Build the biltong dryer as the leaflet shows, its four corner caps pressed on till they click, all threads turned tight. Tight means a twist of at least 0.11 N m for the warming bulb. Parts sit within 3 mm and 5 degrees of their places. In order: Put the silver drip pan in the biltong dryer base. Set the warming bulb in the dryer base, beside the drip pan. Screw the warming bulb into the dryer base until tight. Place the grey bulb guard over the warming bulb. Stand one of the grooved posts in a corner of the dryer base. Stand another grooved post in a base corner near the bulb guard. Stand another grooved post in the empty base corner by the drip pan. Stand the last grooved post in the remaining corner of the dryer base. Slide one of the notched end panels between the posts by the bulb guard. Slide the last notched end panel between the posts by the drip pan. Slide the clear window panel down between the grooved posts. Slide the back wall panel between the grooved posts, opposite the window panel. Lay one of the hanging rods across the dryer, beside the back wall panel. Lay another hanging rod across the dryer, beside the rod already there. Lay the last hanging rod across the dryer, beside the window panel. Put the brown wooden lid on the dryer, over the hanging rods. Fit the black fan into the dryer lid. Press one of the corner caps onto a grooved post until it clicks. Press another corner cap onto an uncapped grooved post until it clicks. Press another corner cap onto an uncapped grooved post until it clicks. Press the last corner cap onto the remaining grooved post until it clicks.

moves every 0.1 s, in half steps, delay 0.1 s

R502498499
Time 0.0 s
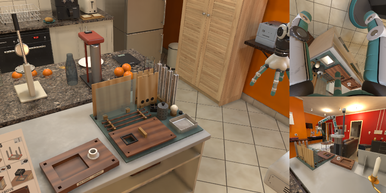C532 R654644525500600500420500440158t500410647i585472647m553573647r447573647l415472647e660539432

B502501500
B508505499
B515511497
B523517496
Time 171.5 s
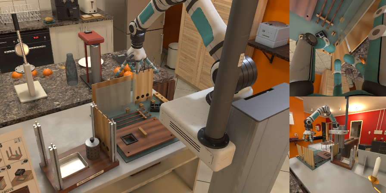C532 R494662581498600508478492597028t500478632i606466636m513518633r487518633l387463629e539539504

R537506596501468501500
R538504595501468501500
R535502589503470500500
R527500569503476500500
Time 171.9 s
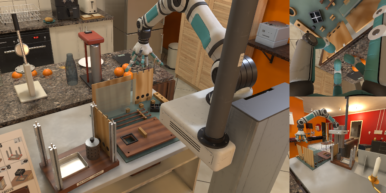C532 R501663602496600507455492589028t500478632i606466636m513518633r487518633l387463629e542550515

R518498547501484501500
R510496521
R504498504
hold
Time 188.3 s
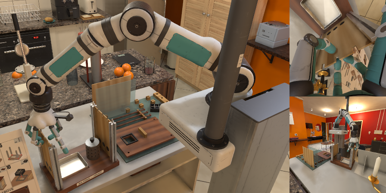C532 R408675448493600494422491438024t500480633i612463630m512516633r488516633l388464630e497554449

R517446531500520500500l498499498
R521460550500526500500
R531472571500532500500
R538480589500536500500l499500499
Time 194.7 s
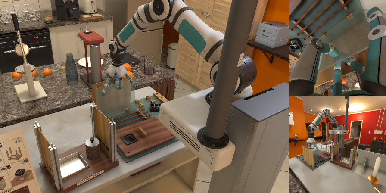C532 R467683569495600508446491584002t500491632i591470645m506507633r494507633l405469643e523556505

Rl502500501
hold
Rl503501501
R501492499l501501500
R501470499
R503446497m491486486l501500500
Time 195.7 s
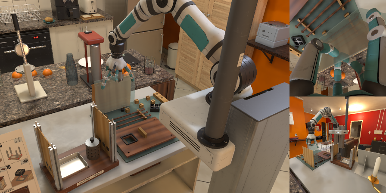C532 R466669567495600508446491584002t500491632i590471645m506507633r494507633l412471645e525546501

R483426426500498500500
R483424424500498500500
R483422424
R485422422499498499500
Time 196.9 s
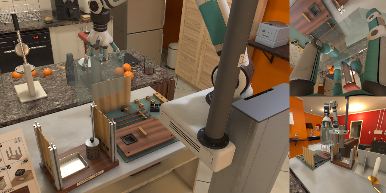C532 R453620519494600508442490581002t500491632i590471645m506507633r494507633l412471645e538517467

R485444411t500514488r510487485l499500500
R487460402497498500500
R489478395497496500500
R492490393500496500500
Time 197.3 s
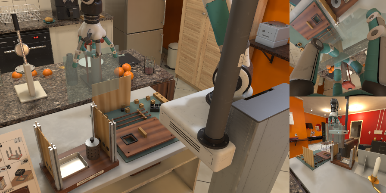C532 R449609500495600507441491580002t500491632i590471645m506507633r494507633l411471645e542514459

R495502393
R497510393499498501500
R497520393
R499522397497498500500
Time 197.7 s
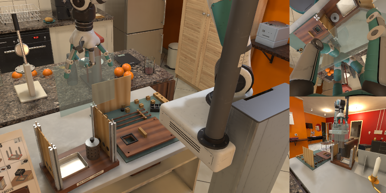C532 R447609477495600508439491579002t500491632i590471645m506507633r494507633l411471645e545512452

R500522409
R500520426500498500500
R503522452500498500500
R503522475
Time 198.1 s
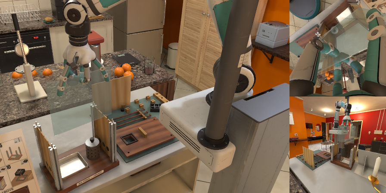C532 R446615457495600507439491578002t500491632i590471645m506507633r494507633l411471645e543512448

R501512490
hold
hold
R504496501
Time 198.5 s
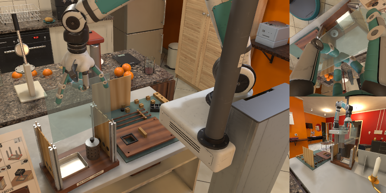C532 R445618453495600507438491578002t500491632i590471645m506507633r494507633l411471645e542513447

Rm491485485
hold
R503500500
R503504500
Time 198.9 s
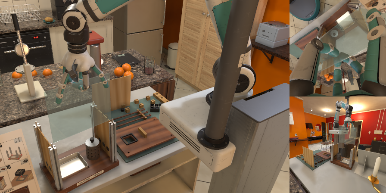C532 R446618453495600507438491578002t500491632i590471645m506507633r494507633l411471645e542513447

R504508501
R504508501
R504508501
R506506500
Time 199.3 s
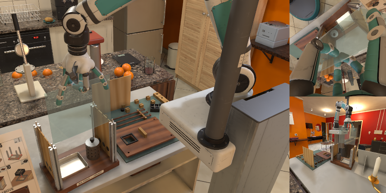C532 R446620454495600507438491578002t500491632i590471645m506507633r494507633l411471645e541513447

R504506499
R503506500
R503508500
R503508500
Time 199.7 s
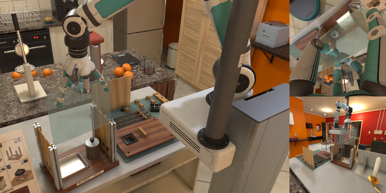C532 R446622454495600507438491578002t500491632i590471645m506507633r494507633l411471645e540513447

R503508500
R504506499
R504504499
R503502500
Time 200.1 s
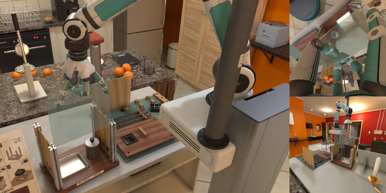C532 R446625454495600507438491578002t500491632i590471645m506507633r494507633l411471645e539514447

hold
hold
R504498499
R504518499t500512491m493486487r508488486
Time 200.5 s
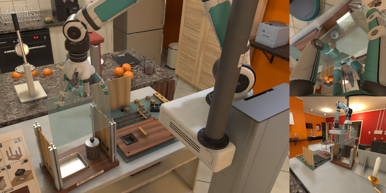C532 R446626454495600507438491578002t500491632i590471645m506507633r494507633l411471645e539514447

R503542500t500510493m494487489r508489488
R504558501t500509494m495488490r507490489
R504564501t500508494m495489490
R504566499t500508495m495489491r506493492
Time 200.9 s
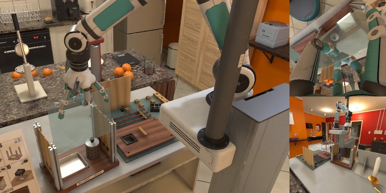C532 R446636454495600507438491578002t500491633i590471645m506507633r494507633l411471645e535516447

R504566499t500507495m496490491
R504568499
R504568501m496490492r505494493
R503566500
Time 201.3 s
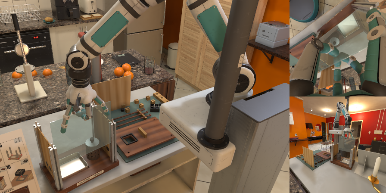C532 R446651454495600507438492578002t500491633i590471645m506507633r494507633l411471645e527520447

R503564500
R504560499
R504554499
R504544499
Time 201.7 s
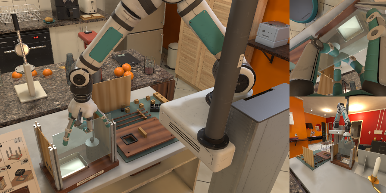C532 R446666454495600507438491578002t500491633i590471645m506507633r494507633l411471645e519527448

R503536500
R503532500
R503530500
R504522499
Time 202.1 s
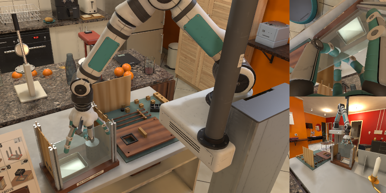C532 R446674454495600507438491578002t500491633i590471645m506507633r494507633l411471645e514531448

R506514500
R504506499
hold
hold
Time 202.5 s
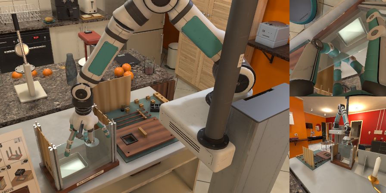C532 R446678454495600507438491578002t500491633i590471645m506507633r494507633l411471645e511534448

hold
R503498500t500503498m498495496r503497497
Rt500500501m500499500r500499500
Rt500499500m500501500r500501500
Rm500501500r500501500
Rt500499499m501501499r500501499
Rt500498499m501501499r499501499
Rt500494499i502500499m503504499r497504499l498500499
Rt500492500i512496493m504506500r496507500l488496493
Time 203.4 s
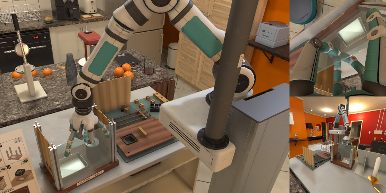C532 R446678454495600507438491578007t500488632i590471645m508509633r493509633l411471645e511534448

Rt500492500i513496492m504507500r496507500l487496492
Rt500496500i513496492l487496492
Ri512496491m501503500l489496492
Ri510497492l491497493
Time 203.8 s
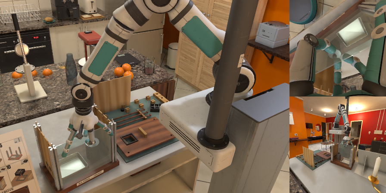C532 R446678454495600507438491578023t500480632i603466637m512515633r489516633l397467637e511534448

Ri507498494l492497494
hold
Ri502499498l497499497
hold
hold
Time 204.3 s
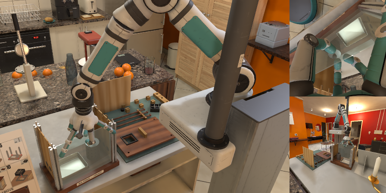C532 R446678454495600507438491578024t500480632i612464630m512516633r488516633l388464630e511534448

Ri501500499
R503486500
R503462500
R507442507t500498500m501502500r499502499
R511434520
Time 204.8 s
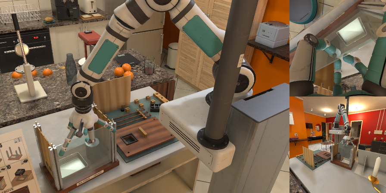C532 R446674454495600507438491578024t500480632i613464629m512516633r488516633l388464629e513532448

R511436540
R513444564500502500500
R511458585
R510474598500502500500
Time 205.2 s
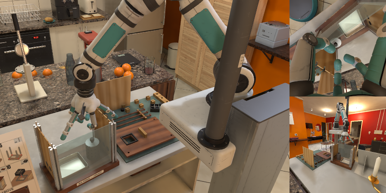C532 R448661462494600507438491578028t500478632i613464629m513518633r487518632l388464629e522525451

R505486602500504500500
R504496603
R503502605501502499500
R503506605503502500500
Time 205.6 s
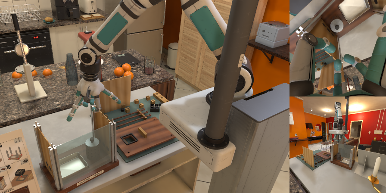C532 R449658484495600506440492580028t500478632i613464629m513518633r487518632l388464629e523525460

R503508605501504501500
R503508605
R504508603
R504506603503502500500
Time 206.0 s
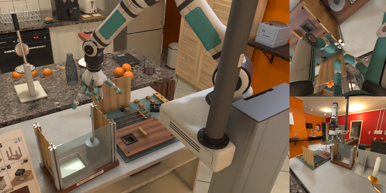C532 R448660507495600506442492581028t500478632i613464629m513518633r487518632l388464629e521529471

R504504603503504500500
R503504605500504500500
R504504606
R505504605501502501500
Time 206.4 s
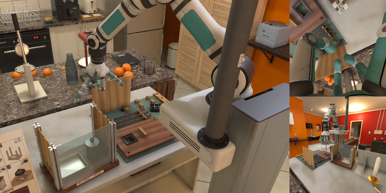C532 R449661530495600507443492582028t500478632i613464629m513518633r487518632l388464629e520536482

R507502603501504501500
R504500603
R504500603
R505500599503502500500
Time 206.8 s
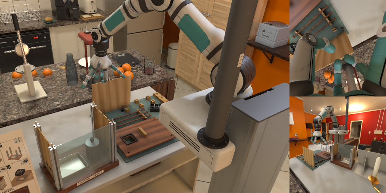C532 R449662553495600506445492583028t500478632i613464629m513518633r487518632l388464629e519545493

R506500585503504500500
R506498565
R504498538
R504498516
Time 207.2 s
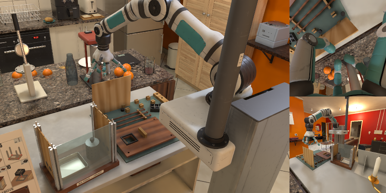C532 R449663571496600507446492584028t500478632i613464629m513518633r487518632l388464629e518556502

hold
hold
R517512509
R532528518
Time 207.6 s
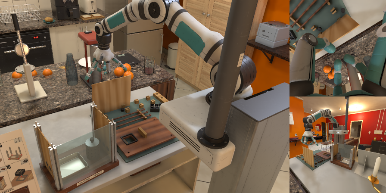C532 R450663573496600507446491584028t500478632i613464629m513518633r487518632l388464629e519558503

R541538524
R541542524
R534550520501500501500
R524554513
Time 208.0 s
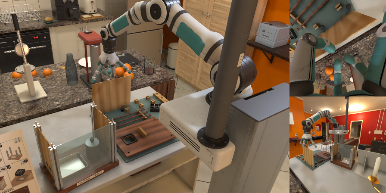C532 R457671578495600507446491584028t500478632i613464629m513518633r487518632l388464629e521560506

R514550506
R507542501t500502500m499498500r501499500
R503522503m499499500
R501506504t500504498i498500502m498496498r502497499l501500502
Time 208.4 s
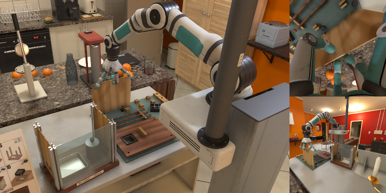C532 R459682580495600508446491584028t500479632i613464629m513518633r487518632l388464629e520566509

R501498501t500501501i500499500m499499500r500499501l499500500
Rt500501500i500499500m500499500r500499500
Rt500504498i497501503m497496498r502496498l504501503
Rt500501500i500501500m499499500r501499500l501500500
